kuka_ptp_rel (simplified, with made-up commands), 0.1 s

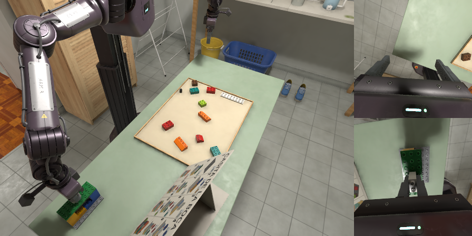R joints 79 109 -118 59 -57 22 -24, 94 -756 97, 0 1 -100, -94 33 0, 15. L joints -49 130 28 120 -53 9 149, 403 279 178, 0 0 -100, 0 -100 0, 110. Torso joints 805. Base. Camera 478 -962 795, -14 66 -74, 97 22 1

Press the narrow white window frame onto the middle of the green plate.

R: PTP_REL {A1 0.08, A2 -0.11, A3 -0.28, A4 -0.09, A5 0.20, A6 0.10, A7 0.09}
R: GRIP(0.0)
